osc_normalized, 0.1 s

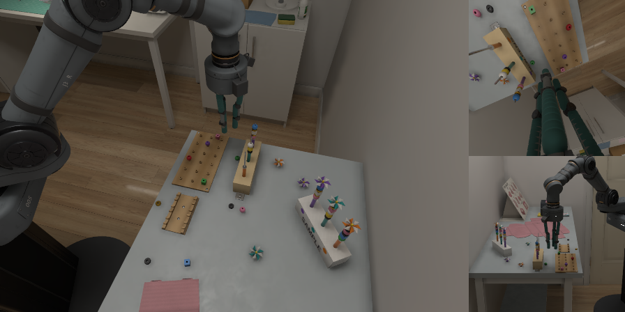R 619 171 121, 1 0 -100, -99 12 -2, 26. Base. Camera 536 -385 647, 12 63 -77, 99 -17 1

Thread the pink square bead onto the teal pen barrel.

[-0.039, 0.080, -0.117, -0.004, 0.009, 0.054, 0.60, 0.000, 0.000, 0.000]
